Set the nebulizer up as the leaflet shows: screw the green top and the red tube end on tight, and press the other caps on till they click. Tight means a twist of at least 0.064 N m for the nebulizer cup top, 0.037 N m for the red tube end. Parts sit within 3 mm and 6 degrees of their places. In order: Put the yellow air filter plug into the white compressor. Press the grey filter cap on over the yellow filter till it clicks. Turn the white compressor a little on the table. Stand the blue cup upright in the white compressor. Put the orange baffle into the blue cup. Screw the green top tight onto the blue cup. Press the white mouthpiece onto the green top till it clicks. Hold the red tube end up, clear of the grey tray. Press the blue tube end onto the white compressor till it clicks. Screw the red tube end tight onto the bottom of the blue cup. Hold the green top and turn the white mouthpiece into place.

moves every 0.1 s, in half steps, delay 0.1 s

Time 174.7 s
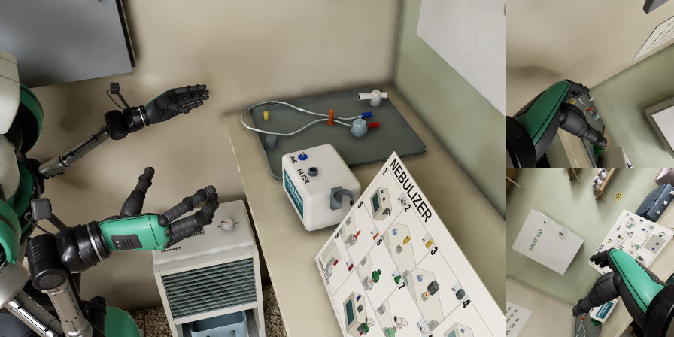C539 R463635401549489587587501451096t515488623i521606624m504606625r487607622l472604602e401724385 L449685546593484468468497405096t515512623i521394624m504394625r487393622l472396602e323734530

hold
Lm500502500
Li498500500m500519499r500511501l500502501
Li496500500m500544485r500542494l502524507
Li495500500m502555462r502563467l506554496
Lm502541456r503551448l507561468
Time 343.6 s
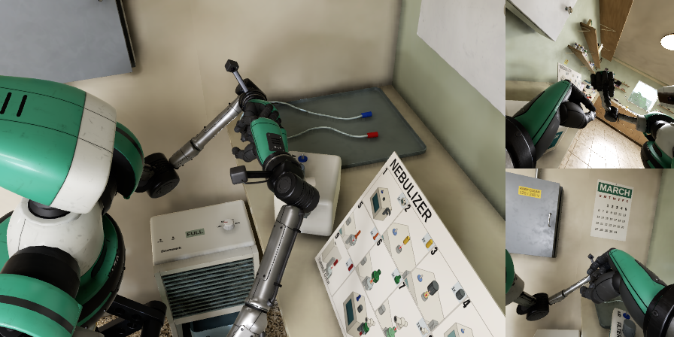C539 R483656459445553565516431570015t515526625i516568626m506543574r490540566l478539560e471690349 L487666477458514410421542544000t513459624i518448625m507456568r490459561l479460555e423720510

R479478505488516531500 L536498563503496506500t501513501i499487502m500500504r500500502l501501502
R488480502490516529500 L554504551508488513500t501519500i498481501m500500506l500501504
R494482499493514523500 L568508535514480520500r500500502
R498490500496508514500 L576512524517474524500i499492499r500500502l500500502
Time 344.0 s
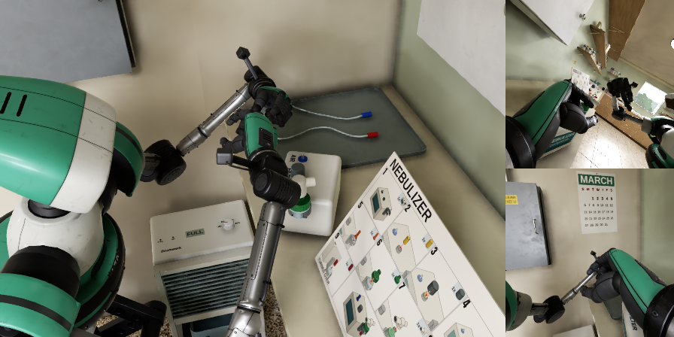C539 R479651460442546567537442572014t515527625i516567626m506543574r490540566l478539560e472687343 L496666489462515409416535541012t514473624i516434627m507457573r490459563l479461558e428714515

L576514520517472526500t500502500e508458529
L574518519515472526500t501500500r500500502e507460527
L572518519515472524500t501499500l500500501
L568520519515470522500i499501499
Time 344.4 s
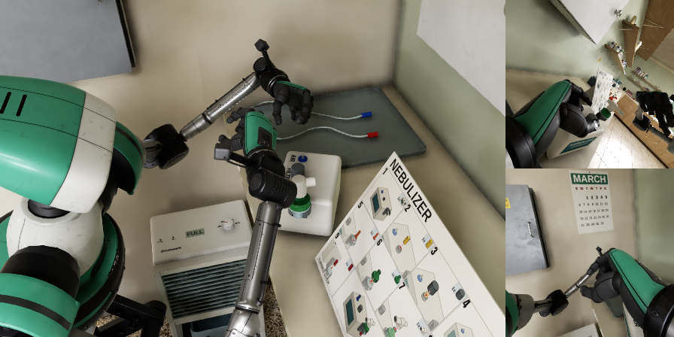C539 R479650460442545568541444572014t515527625i516567626m506543574r490540566l478539560e472685341 L512670493476519405405515527020t514477624i516429626m507456574r490459565l479461559e430705521

L564520518515470522500i499501500
L560520520515470522500
L558522521515468522500t500499500
L556522521516468520500
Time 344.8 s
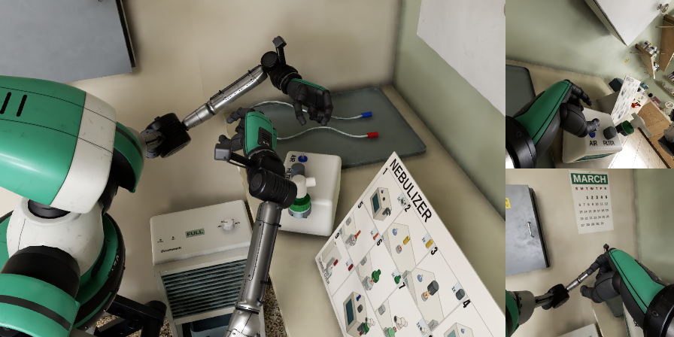C539 R479650460442545568541444572014t515527625i516567626m506543574r490540566l478539560e472686341 L526674497492527404400497508019t515477624i515430626m507456574r490459566l478461560e432698524

L554522521516468520500
L550522522516466520500
L547522524516466518500t500500501
L543522524516466516500
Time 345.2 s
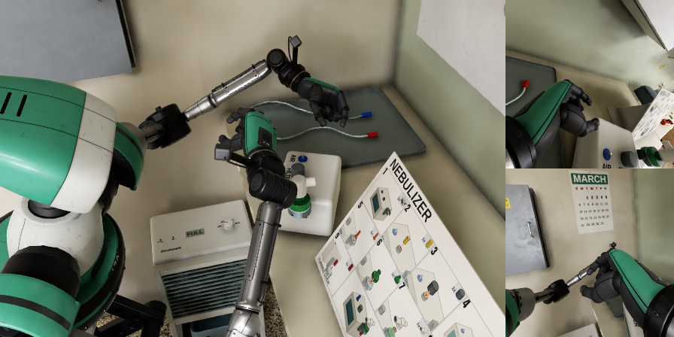C539 R479650460442545568541444572014t515527625i516567626m506543574r490540566l478539560e472686341 L537679501507536407402484487018t515476624i515430626m507456574r490459566l478461560e433693526

L541520525514466516500
L539520525514466516500
L537520527514464516500
L533520528516464514500
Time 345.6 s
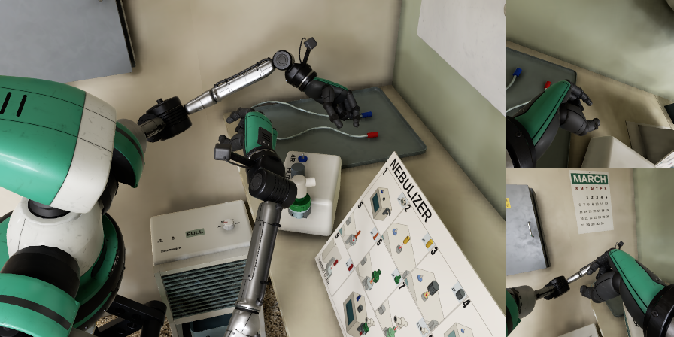C539 R479650460442545568541444572014t515527625i516567626m506543574r490540566l478539560e472686341 L547684508525548416412475460018t515476625i515430626m507456574r490459566l478461560e434688528

L531518528517464512500
L529518528515466510500
L527516528515466510500
L525516529515464510500
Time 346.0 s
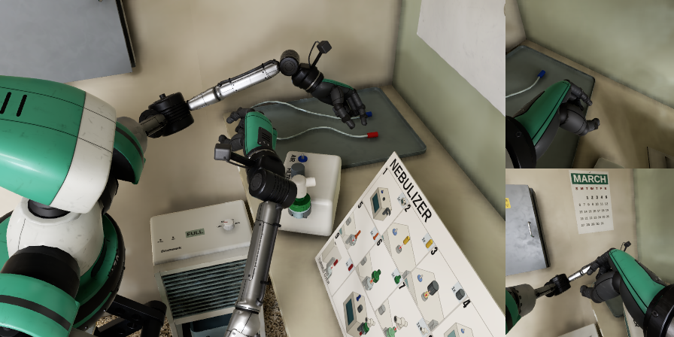C539 R479650460442545568541444572014t515527625i516567626m506543574r490540566l478539560e472686341 L553688514538558428425473439018t515476625i515430626m507456574r490459566l478461560e436685528

L521514529515464508500
L519514529515464508500
L516512530515464506500
L512512532517464506500
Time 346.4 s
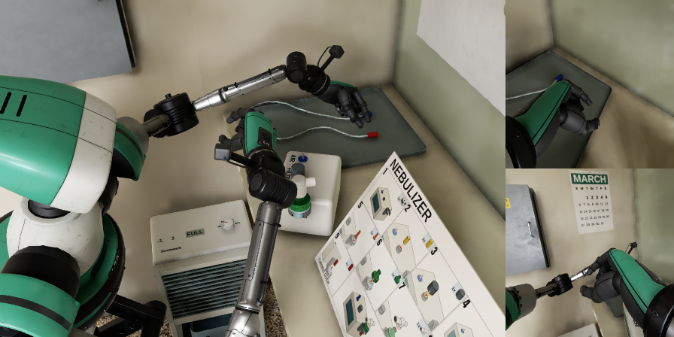C539 R479650460442545568541444572014t515527625i516567626m506543574r490540566l478539560e472686341 L558692520550567445445476420018t515476625i515430626m507456574r490459566l478461560e440684526

L508510529518464504500
L507508527516464502500
L505506527516464502500
L501506526518464502500
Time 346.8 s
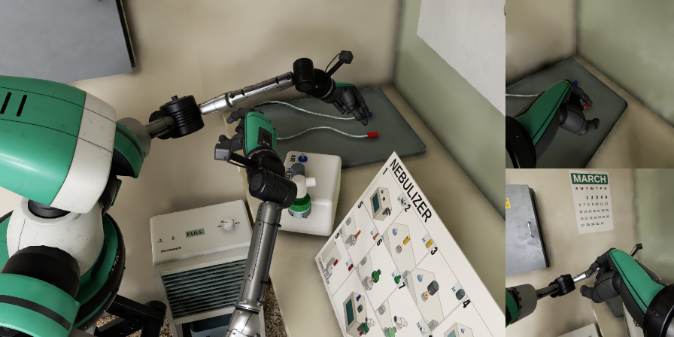C539 R479650460442545568541444572014t515527625i516567626m506543574r490540566l478539560e472686341 L561695528560574470471486405018t515476625i515430626m507456574r490459566l478461560e444685524

L499508526518464500500
L503524523516466500500
L512540520514472500500e523510481
L517548512510484499500
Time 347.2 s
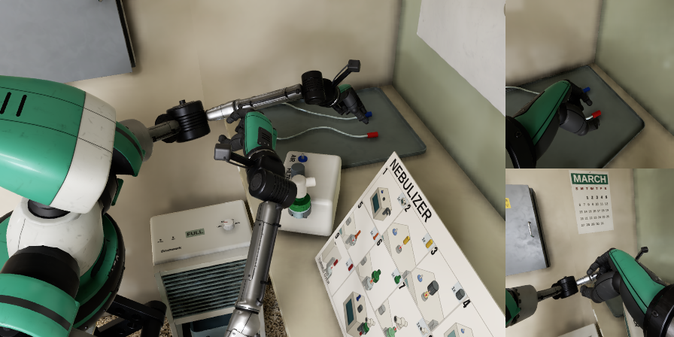C539 R479650460442545568541444572014t515527625i516567626m506543574r490540566l478539560e472686341 L562698535564577495495497400018t515476625i515430626m507456574r490459566l478461560e448687521

L517544506504492500500
L510528501
L502510498500500500500
hold
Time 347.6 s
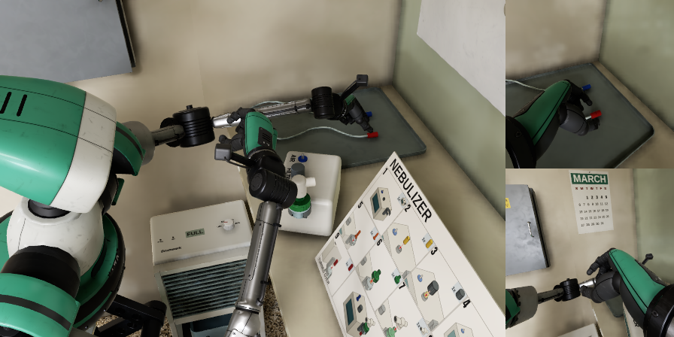C539 R479650460442545568541444572014t515527625i516567626m506543574r490540566l478539560e472686341 L565706536564577500501500400018t515476625i515430626m507456574r490459566l478461560e451689518

hold
L500498500
hold
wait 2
L501514504500492498500
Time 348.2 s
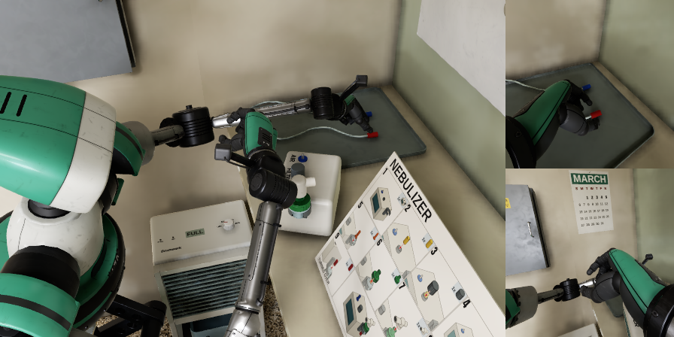C539 R479650460442545568541444572014t515527625i516567626m506543574r490540566l478539560e472686341 L565706536564577500501500400018t515476625i515430626m507456574r490459566l478461560e451689518

L505532507500484498500
L507540507500484498500
L507534505500490500500
L506530503500494500500
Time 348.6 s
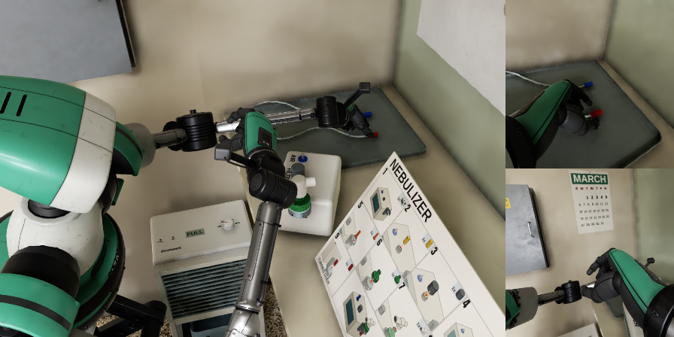C539 R479650460442545568541444572014t515527625i516567626m506543574r490540566l478539560e472686341 L566712538565576506509500400018t515476625i515430626m507456574r490459566l478461560e453691515

L504524500
L502516500
hold
hold
